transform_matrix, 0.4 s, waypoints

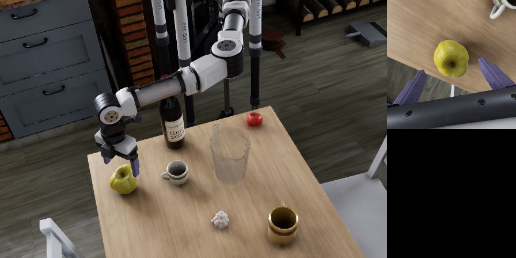R 578 -559 102, 2 -4 -100, 82 58 0, 95. Camera 1473 -652 1134, -65 24 -72, 42 91 -7
matrix: -0.576 0.817 0.024 0.578 0.816 0.577 -0.043 -0.559 -0.049 -0.005 -0.999 0.102; gripper: 0.095

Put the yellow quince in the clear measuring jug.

matrix: -0.575 0.818 0.024 0.579 0.816 0.576 -0.044 -0.562 -0.050 -0.006 -0.999 0.058; gripper: 0.092
